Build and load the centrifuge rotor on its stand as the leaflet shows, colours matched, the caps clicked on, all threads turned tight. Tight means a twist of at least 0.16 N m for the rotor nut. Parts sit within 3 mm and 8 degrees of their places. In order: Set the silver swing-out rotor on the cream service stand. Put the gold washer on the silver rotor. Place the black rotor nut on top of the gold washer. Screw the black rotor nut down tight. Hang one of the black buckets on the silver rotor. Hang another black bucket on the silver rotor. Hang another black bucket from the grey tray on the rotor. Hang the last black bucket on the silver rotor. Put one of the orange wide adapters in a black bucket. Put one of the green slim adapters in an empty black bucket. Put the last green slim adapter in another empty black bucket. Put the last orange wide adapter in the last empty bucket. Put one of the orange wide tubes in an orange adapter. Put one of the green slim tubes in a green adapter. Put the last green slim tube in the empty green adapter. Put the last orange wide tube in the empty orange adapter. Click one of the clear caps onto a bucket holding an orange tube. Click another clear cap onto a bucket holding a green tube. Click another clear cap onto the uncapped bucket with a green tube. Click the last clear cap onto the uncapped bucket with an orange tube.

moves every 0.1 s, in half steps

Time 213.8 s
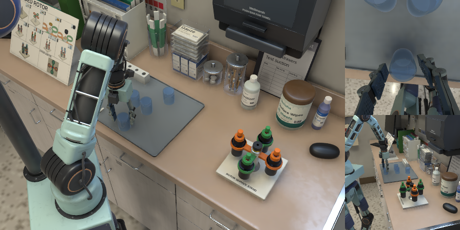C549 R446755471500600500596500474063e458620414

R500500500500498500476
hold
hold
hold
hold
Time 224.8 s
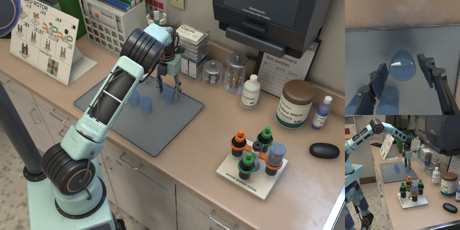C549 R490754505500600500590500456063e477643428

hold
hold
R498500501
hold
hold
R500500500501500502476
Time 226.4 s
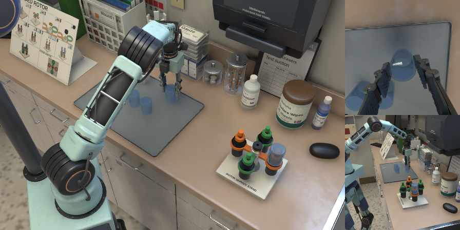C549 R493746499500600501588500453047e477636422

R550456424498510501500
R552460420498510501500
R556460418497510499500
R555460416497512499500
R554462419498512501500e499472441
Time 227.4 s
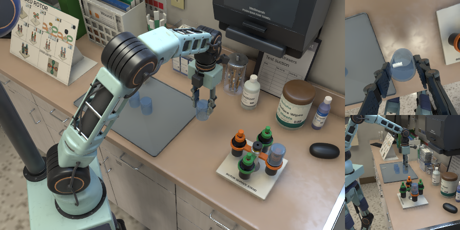C549 R523724454500600500577500436047e474619390

R556462418498512501500
R555462420498510501500
R556462418498510501500
R554462419499512498500
R556462418499512498500
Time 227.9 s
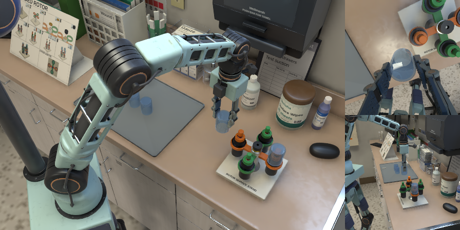C549 R536714434499600500571501429047e472616380

R556464418498510501500
R557468416498510501500
R553482421499510498500
R546498431499510498500
R533514449
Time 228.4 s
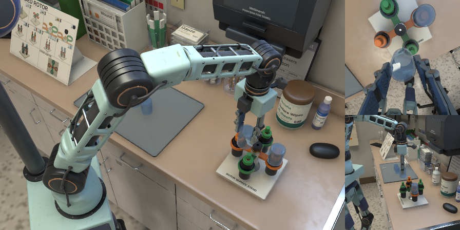C549 R552707410500600500563500422047e475617374

R520526472500504500500
R508526490
R501512497499502498500
hold
hold
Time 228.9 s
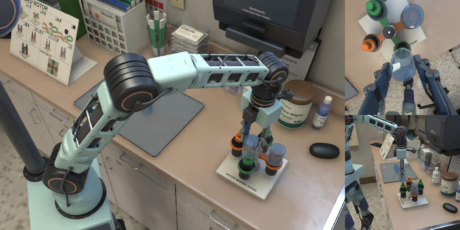C549 R555711406500600500561500421047e477619373

hold
R501512502501500502500e508508490
R501526502504500502500e514512488
R503538501504500502500
R501542502
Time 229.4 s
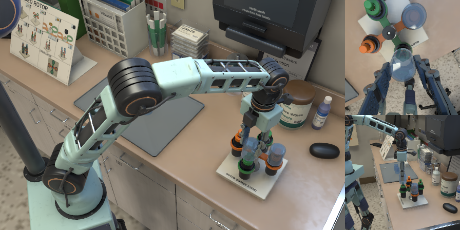C549 R555715406499600501561502421047e479621372

R498538501
R500530500
R500524500
R500522500
R497520499
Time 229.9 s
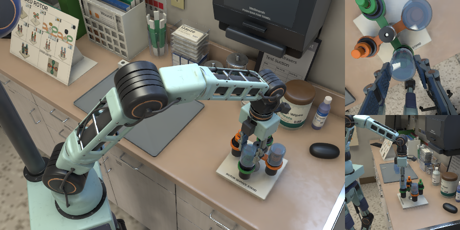C549 R555724406499600501561502421047e481622372

R498520501
R500520500
R500518500
R499516503
R501520502
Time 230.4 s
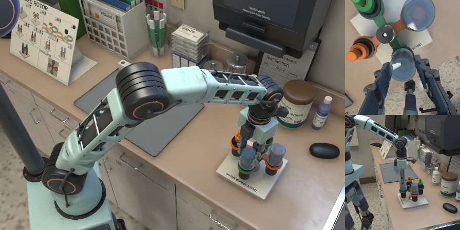C549 R555728406499600501561501421047e482623372

R501524502
R501526502
hold
R502522503
R501516504
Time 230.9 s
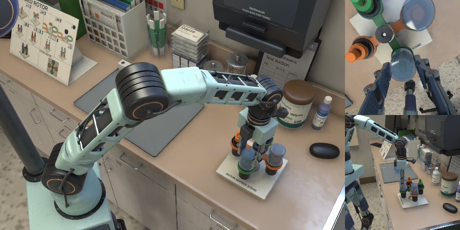C549 R554728406499600501561501420047e483623372

R501508504
R501504504
R501500504
hold
hold
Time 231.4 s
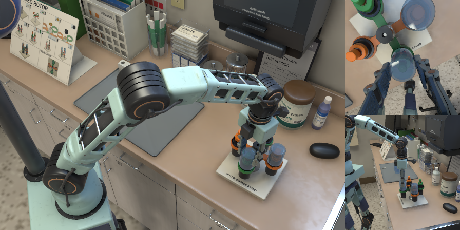C549 R555728406499600501561501421047e482623372

hold
R501502502503500501516
hold
hold
hold
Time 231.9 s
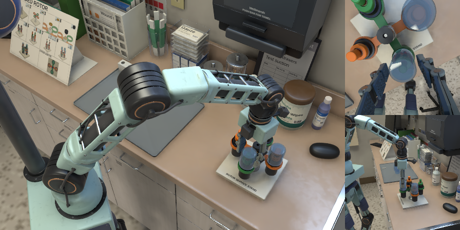C549 R555728406498600502561502421064e483623372

hold
hold
R500488500
R500466500
R491446508499502498500
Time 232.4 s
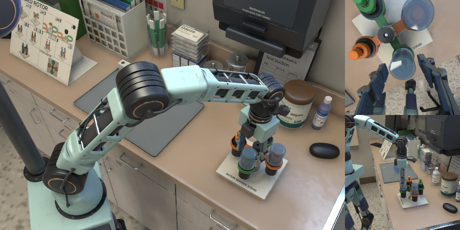C549 R555725406499600502561502421063e481622372

R475436524499506498500
R453450545498510501500
R434472563498512501500
R425494571498512501500
R421506576500512500500
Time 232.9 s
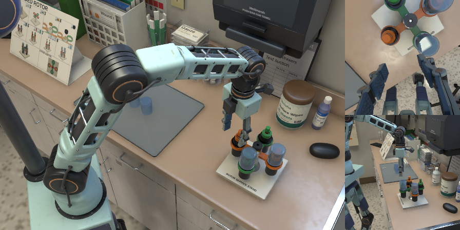C549 R541714420499600501553501415063e470615377

R423516575500512500500
R422520574500512500500
R420522575501514502500
R422524574501514502500e488496522
R425524571500512500500e494498523
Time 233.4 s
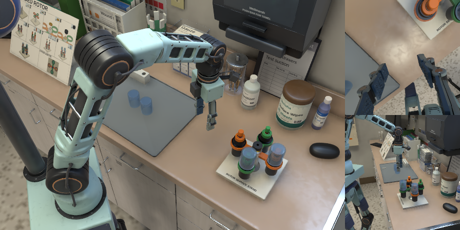C549 R520720440500600501542501409063e463612384

R423524572500512500500
R423524575500512500500
R423526575500512500500
R424524574501512502500
R423524572501512502500
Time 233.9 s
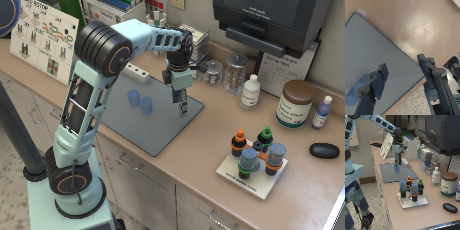C549 R501726459500600500532500405063e462613394

R422524574500512500500
R424524574500512500500
R424526574502512499500
R425526571503512501500
R429528566501512502500
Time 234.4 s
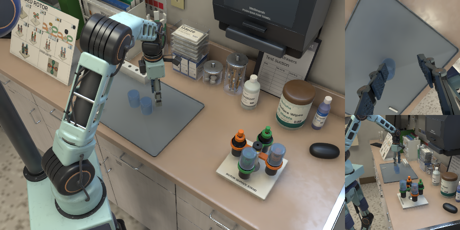C549 R477734481500600500520500402063e460618408

R440534559500510500500
R457536543502508499500e503524541
R475536524503506501500e508520526
R488528508
hold
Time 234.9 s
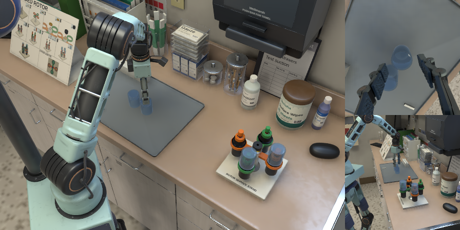C549 R467743491500600500513500401063e461624419

hold
hold
hold
R501516502
R499532503
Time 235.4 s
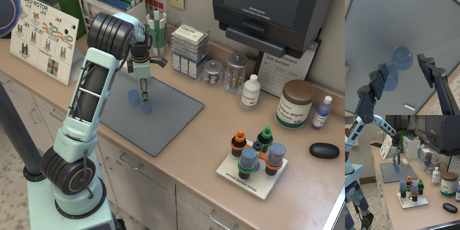C549 R467744491500600500513500401063e461624419

R499540503
R500540500
R500534500
R500526500
R500514500
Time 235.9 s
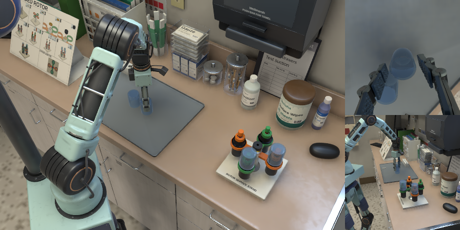C549 R467754491500600500513500401063e463628424

hold
hold
hold
R500500500500500500476
hold
hold
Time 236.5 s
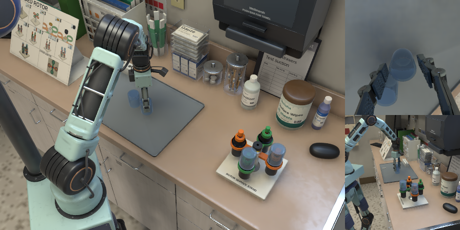C549 R467755491500600500513500401057e463628424

hold
hold
hold
R503488498500500500492
R508468494
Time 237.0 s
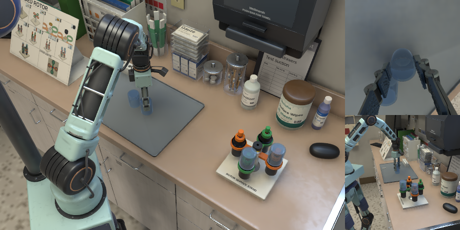C549 R467754491500600500513500401046e463628423

R526454485
R552450473500498500500
R573456461498496501500
R586460455
R587462454500498500500
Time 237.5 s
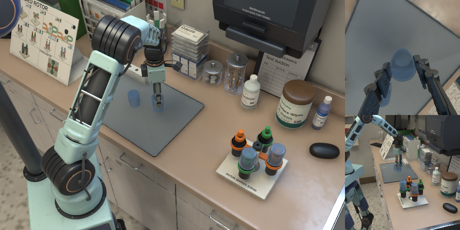C549 R482741483500600500515500401046e465622412

R589464453500496500500
R591464452
R591464452499498498500
R589464453499496498500e522500464
R589464453e526502466
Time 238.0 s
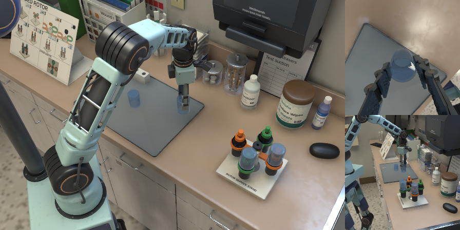C549 R504732471500600501518501402046e470620401

R591466452500498500500
R589466453500498500500
R589466450497496499500
R591466452
R589466453500498500500
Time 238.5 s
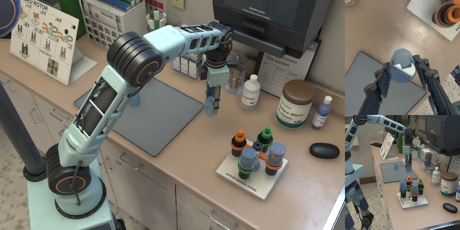C549 R532721456499600500521500402046e477622394

R589464453502498499500
R589466453500496500500
R589466453
R591468452499498498500
R589466450
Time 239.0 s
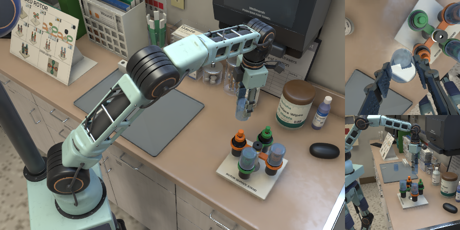C549 R554713444499600500523500403046e487629391

R583472455501498497500
R576482459500496500500
R558500469
R535520484
R516520494
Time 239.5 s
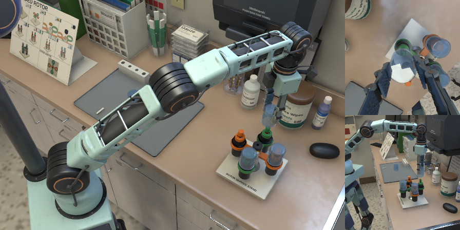C549 R574709433498600500526501403046e497641391

R504510499
hold
hold
hold
R499518498
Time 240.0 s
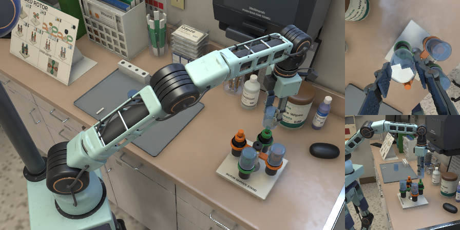C549 R574711433499600500526500403046e497641391

R499536498
R499546498
R500544500502500499500e506504487
R500540500
R500530500
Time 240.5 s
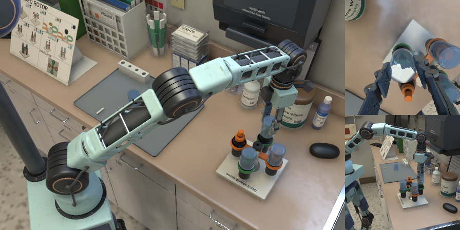C549 R574723433499600501526501403046e499642389

R500524500
R500520500
R500520500
R500520500
R500518500
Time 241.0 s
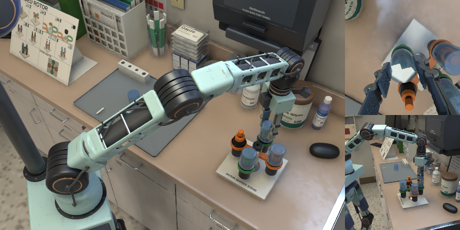C549 R574728433499600500526501403046e500643389

R500516500
R500516500
R500522500
R500524500
R500526500
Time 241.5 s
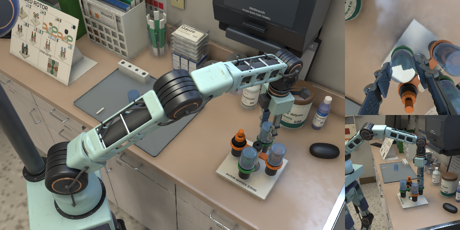C549 R574729433500600501526500403046e500643389

hold
hold
R500516500
R499508498
R499504498
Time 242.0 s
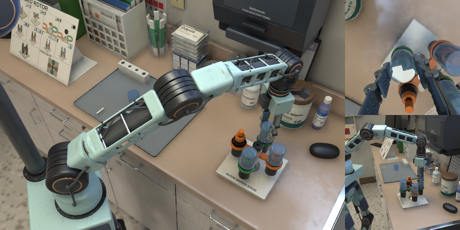C549 R574729433500600500526500403046e500643389

R499500498
hold
hold
hold
R500502500498500501517
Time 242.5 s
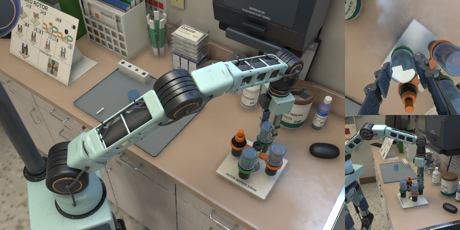C549 R574729433500600501526501403046e499643389

hold
hold
hold
hold
hold
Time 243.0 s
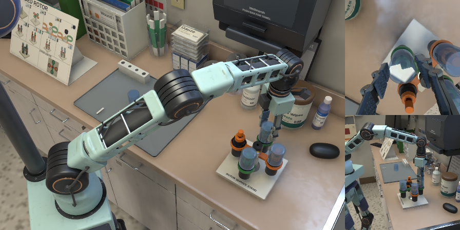C549 R574729433500600500526500403061e500643389

hold
hold
R500488500
R500466500
R490446507
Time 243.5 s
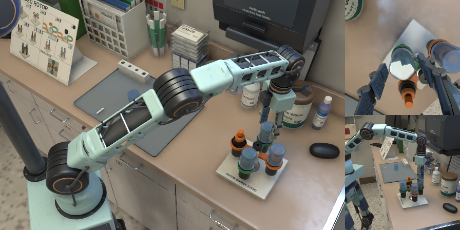C549 R574725433500600500526500403063e499643389

R472436516500498500500
R448446530
R425468543500498500500
R412488551500496500500
R409500551
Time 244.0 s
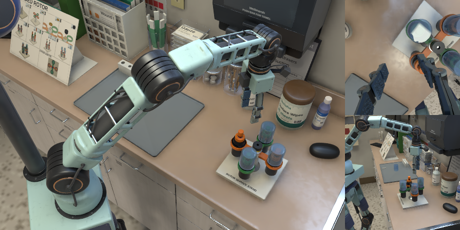C549 R559715442500600501528500404063e489631390

R409508551498498501500
R409514551498496501500e465474509
R412516551
R411518550501498502500
R412520551501498502500
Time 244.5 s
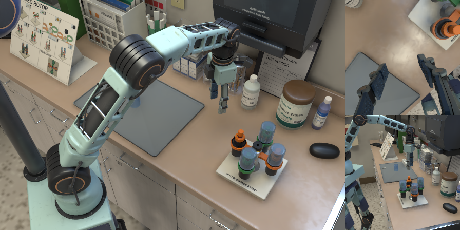C549 R531719457500600500530500405063e478623393

R410520552501496502500
R412520551
R411520550500498500500
R412518549500496500500
R411518550
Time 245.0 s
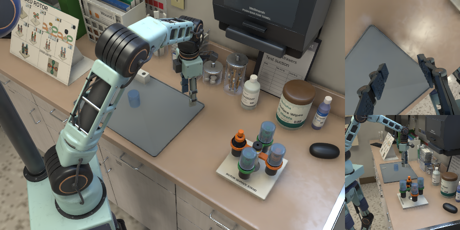C549 R509724470500600500533500406063e470619400

R412520549
R410520552500498500500
R410520552500496500500
R411520550501496502500e489508531
R412520549
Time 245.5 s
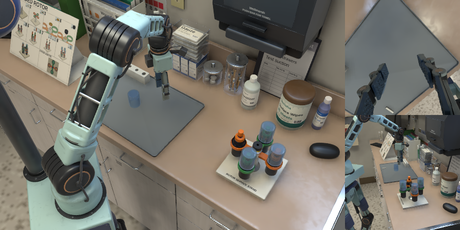C549 R482731485500600500535500406063e465620409

R411520550501498502500
R412520551500496500500
R412522551
R420526546
R432530538501498502500
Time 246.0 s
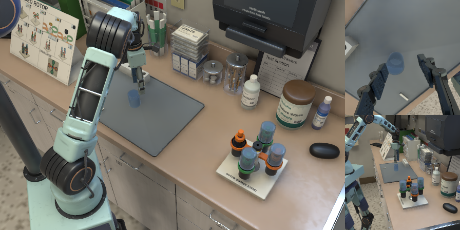C549 R459737499500600499537499407063e459625421

R451532528
R472534516503498501500
R487526506
R498512501
R502502499500500500500
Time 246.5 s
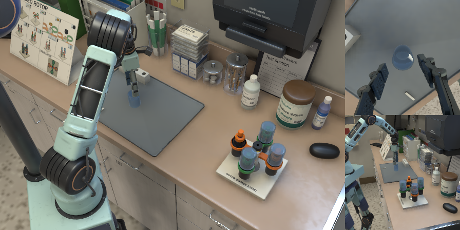C549 R454743502500600500538500408063e458628427

hold
R500500500
R500508500
R500524500
R498536501
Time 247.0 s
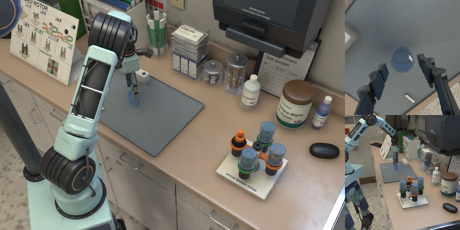C549 R454747502500600500538500408063e458629428

R498542501
R500538500
R500530500e511514509
R500518500
hold
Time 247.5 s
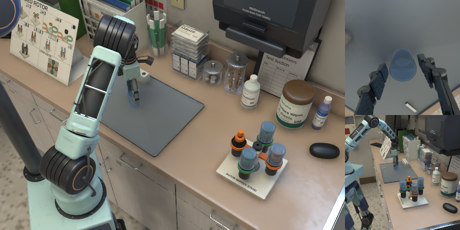C549 R454755502500600500538500408063e460633431

hold
hold
hold
R500500500500500500476
hold
hold
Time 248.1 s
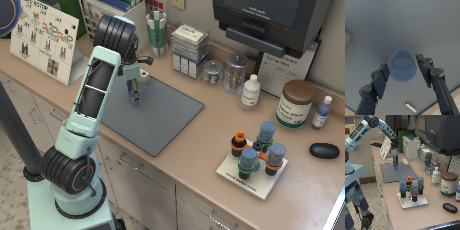C549 R454755502500600500538500408053e460633431

hold
hold
hold
R503490498
R508470494
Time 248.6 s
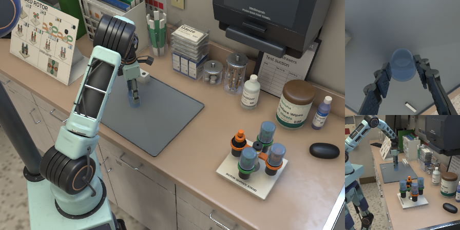C549 R454754502500600500538500408047e460633431

R524454482
R546450465
R566454451
R578460444
R580462440
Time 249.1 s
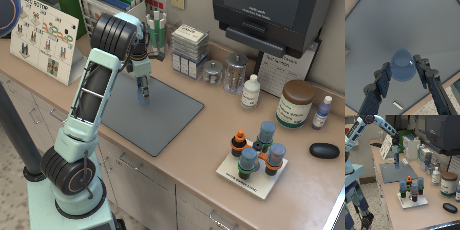C549 R468742492500600501538501408047e463624418

R580464440
R580466440
R581466441
R583464440
R583464440
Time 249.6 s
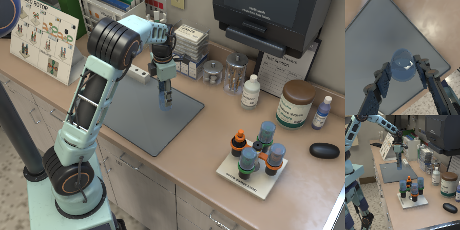C549 R490732475500600500538500408047e465618403

R583464440e513492455
R583464440
R583466440
R581466441
R579466443
